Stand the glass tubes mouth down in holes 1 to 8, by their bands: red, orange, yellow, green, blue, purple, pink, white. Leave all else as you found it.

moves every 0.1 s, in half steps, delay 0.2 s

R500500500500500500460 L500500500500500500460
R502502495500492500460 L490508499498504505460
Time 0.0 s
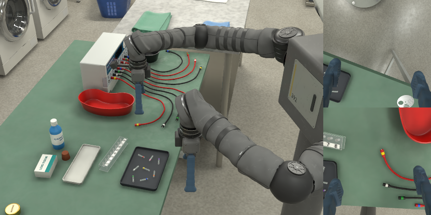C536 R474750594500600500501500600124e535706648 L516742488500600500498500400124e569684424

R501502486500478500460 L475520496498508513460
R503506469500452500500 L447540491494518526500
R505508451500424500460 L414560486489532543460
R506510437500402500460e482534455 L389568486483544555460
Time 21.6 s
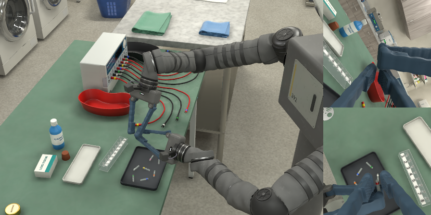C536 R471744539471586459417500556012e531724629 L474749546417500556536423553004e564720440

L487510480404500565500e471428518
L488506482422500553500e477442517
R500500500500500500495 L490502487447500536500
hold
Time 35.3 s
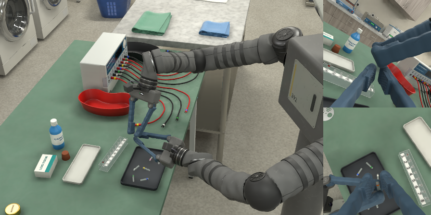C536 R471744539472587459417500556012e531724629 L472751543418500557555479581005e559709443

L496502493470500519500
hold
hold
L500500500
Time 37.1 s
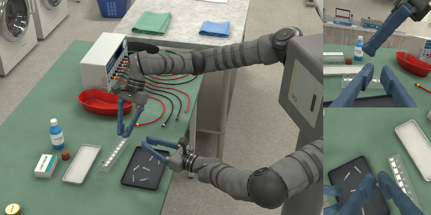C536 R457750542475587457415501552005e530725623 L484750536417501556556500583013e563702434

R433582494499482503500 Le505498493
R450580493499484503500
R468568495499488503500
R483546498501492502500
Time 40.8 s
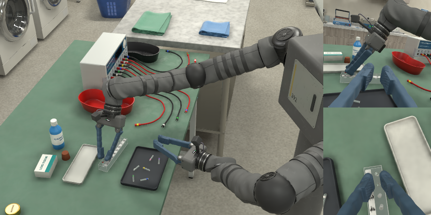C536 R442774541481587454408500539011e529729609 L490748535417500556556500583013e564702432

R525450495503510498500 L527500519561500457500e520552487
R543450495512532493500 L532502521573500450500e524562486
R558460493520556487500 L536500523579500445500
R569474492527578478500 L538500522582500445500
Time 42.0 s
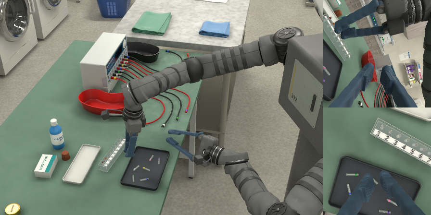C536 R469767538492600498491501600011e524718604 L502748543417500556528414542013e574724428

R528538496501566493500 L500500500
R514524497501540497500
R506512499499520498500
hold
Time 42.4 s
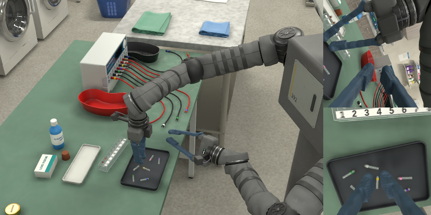C536 R476773537499600500538500593011e525720604 L502748543417500556528413541013e574724428

hold
hold
R502506499
R503514498
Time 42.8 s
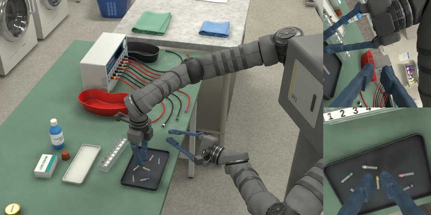C536 R476774537500600500543500590011e525720604 L502748543417500556528413541013e574724428

R505526497
R506536494
R506536494
R503528498500500500496
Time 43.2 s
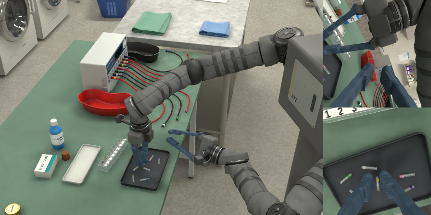C536 R477778537500600500543500590011e525722604 L502748543417500556528413541013e574724428

R502518499
R500512500
hold
R500504500500500500492
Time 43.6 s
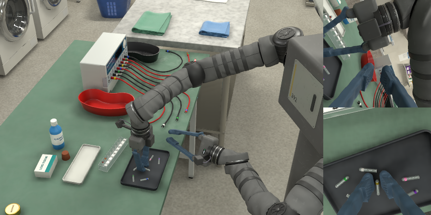C536 R477781536500600500543500590005e526724604 L502748543417500556528413541013e574724428

hold
hold
hold
R500504500500500500510
R500504500500500500505
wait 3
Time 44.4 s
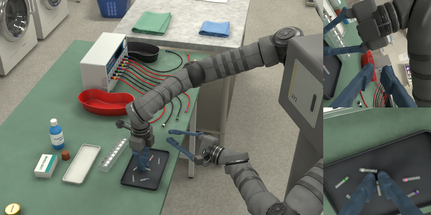C536 R477781536500600500543500590004e526724604 L502748543417500556528413541013e574724428

hold
R501502502
R501500502
R501496502500498500500
hold
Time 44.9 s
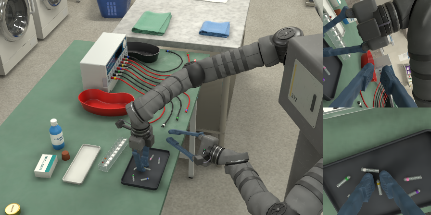C536 R477781536500600500543500591011e526724604 L502748543417500556528413541013e574724428

R500496500500496500500
R500502500
R500506500500498500496
hold
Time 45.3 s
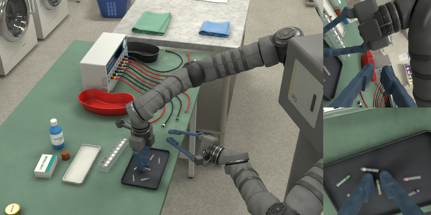C536 R477781536500600500541500591011e526724604 L502748543417500556528413541013e574724428

R500504500
R500504500500500500492
hold
hold
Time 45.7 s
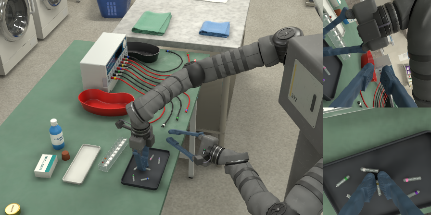C536 R477781536500600500541500591001e526724604 L502748543417500556528413541013e574724428

hold
R501508502500500500508
hold
hold
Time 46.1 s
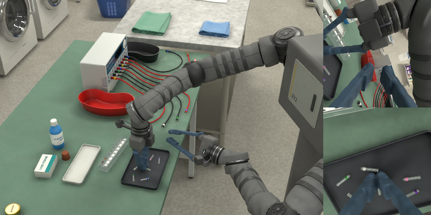C536 R477781536500600500541500591000e526724604 L502748543417500556528413541013e574724428

hold
hold
R500500500
hold
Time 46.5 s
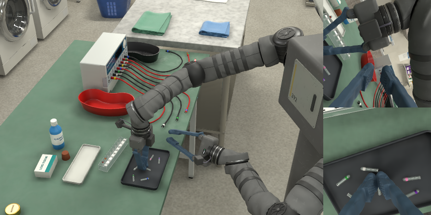C536 R477781536500600499541501591000e526724604 L502748543417500556528413541013e574724428

hold
hold
R500500500500500500510
R500500500500500500505
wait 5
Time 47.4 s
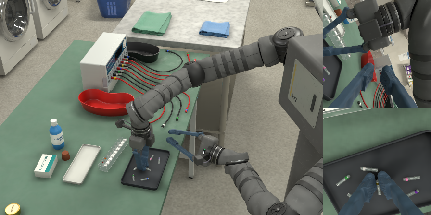C536 R477781536500600500541500591011e526724604 L502748543417500556528413541013e574724428

R500496500
R498488501
R497474502
R495464503
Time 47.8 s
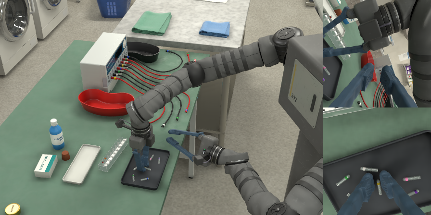C536 R477781536500600500541500591011e526723604 L502748543417500556528413541013e574724428

R493466504
R493474504
R495486503
hold
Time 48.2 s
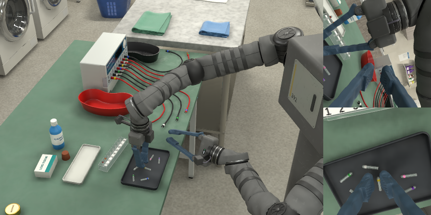C536 R476776537500600500541500591011e525720604 L502748543417500556528413541013e574724428

hold
hold
R502506499
R506512499
R508526498
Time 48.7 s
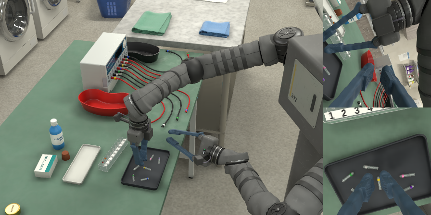C536 R476774537500600500541500591011e525720604 L502748543417500556528413541013e574724428

R511536499
R509536500
R504530500500500500496
hold
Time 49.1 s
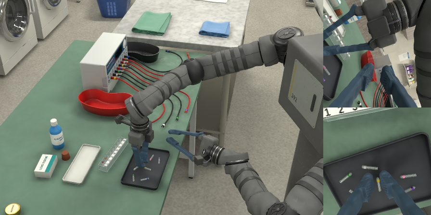C536 R477779537500600500541500591011e526722605 L502748543417500556528413541013e574724428

R500512500
R500506500
hold
hold
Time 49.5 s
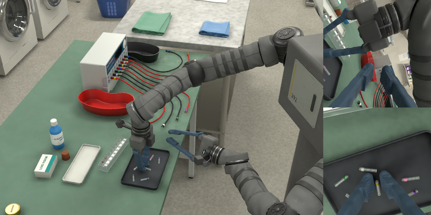C536 R478781537500600500541500591010e526724605 L502748543417500556528413541013e574724428

hold
hold
R500492500 L494500497
R500480500 L487500493
R498458501501494502500 L474500490
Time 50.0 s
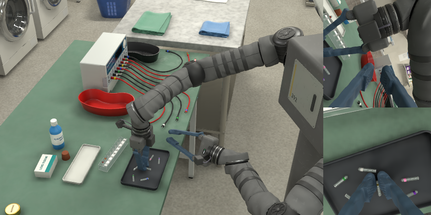C536 R478781537500600500541500591003e526723605 L502748543417500556528413541013e574724428

R495438503501484502500 L463500486
R488424507502458508500 L454500487
R483418510504432516500e494476515 L449500490
R477418513504410528500e500494530 L447500495
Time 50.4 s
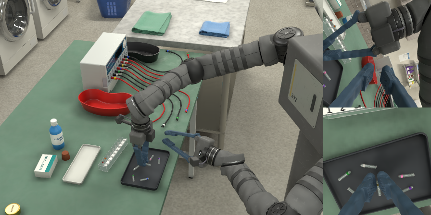C536 R477773537498600500533501594003e525719606 L496748541417500556528413541013e573723428

R476418514501398538500e510510547 L446500498
R474418515495392544500e517524564 L445498503
R475418512489390545500e524534571 L446500510
R475418509482390542500e532540574 L449500515
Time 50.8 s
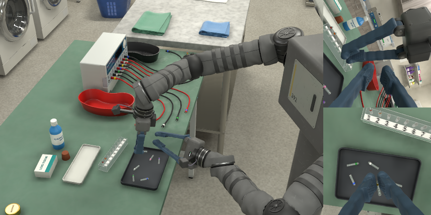C536 R473760539481598494480502598003e525719612 L488748540417500556528413541013e571722430

R481420506477394540500e533542568 L453500519
R493436499476412531500 L461500517
R503456494481434524500 L471500514
R507476492487460514500 L484500509
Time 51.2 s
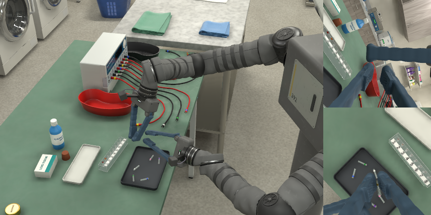C536 R470747540471590469429501570003e530726623 L480748543417500556528413541013e568721435

hold
hold
hold
hold
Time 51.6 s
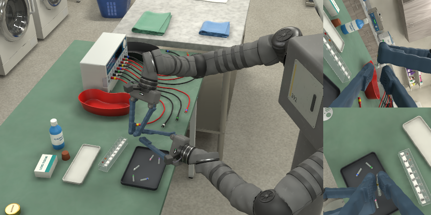C536 R471744539472586459418500557003e532728626 L478748544417500556528413541013e567721436

hold
L497500502
L491500505
L484500509
L482500512
L482500512e488494516
